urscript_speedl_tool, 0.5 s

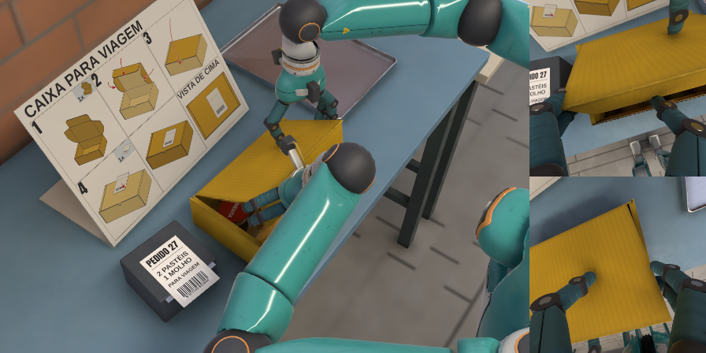R 64 867 795, 2 100 -5, 85 1 53, 75, tips 0 -38 145, 12 51 147, -12 56 147. L 27 878 646, -37 84 39, 83 12 54, 90, tips 0 54 145, 12 -53 147, -12 -53 147. Base. Camera 1013, 0 78 62, 100 0 0

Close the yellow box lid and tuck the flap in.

speedl(in_tool([0.000, 0.000, 0.000, 0.00, 0.00, 0.00]), a=5) # right
rq_move(85) # right
set_thumb([0.000, -0.030, 0.001]) # right
set_index([0.000, 0.020, 0.000]) # right
set_middle([0.000, 0.020, -0.002]) # right
speedl(in_tool([0.000, 0.000, 0.000, 0.00, 0.00, 0.00]), a=5) # left
rq_move(101) # left
set_thumb([0.000, 0.000, 0.000]) # left
set_index([0.000, 0.000, 0.000]) # left
set_middle([0.000, 0.000, 0.000]) # left
set_base([0.000, 0.000, 0.000])
